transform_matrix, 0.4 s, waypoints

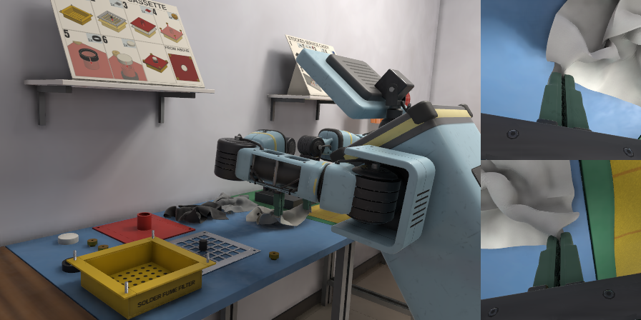R 475 -152 59, 0 -1 -100, 0 -100 1, 2. L 489 -6 61, -1 -1 -100, 0 -100 1, 2. Base. Camera -237 998 410, 66 -74 -15, -74 -67 4
right matrix: 1.000 0.004 -0.001 0.475 0.004 -1.000 -0.006 -0.152 -0.001 0.006 -1.000 0.059; gripper: 0.002
left matrix: 1.000 0.005 -0.006 0.489 0.005 -1.000 -0.005 -0.006 -0.006 0.005 -1.000 0.061; gripper: 0.002
base: 0.000 0.000 0.000

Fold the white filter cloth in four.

right matrix: 1.000 0.004 -0.002 0.482 0.004 -1.000 -0.007 -0.144 -0.002 0.007 -1.000 0.097; gripper: 0.000
left matrix: 1.000 0.006 -0.008 0.492 0.006 -1.000 -0.004 0.012 -0.008 0.004 -1.000 0.100; gripper: 0.000
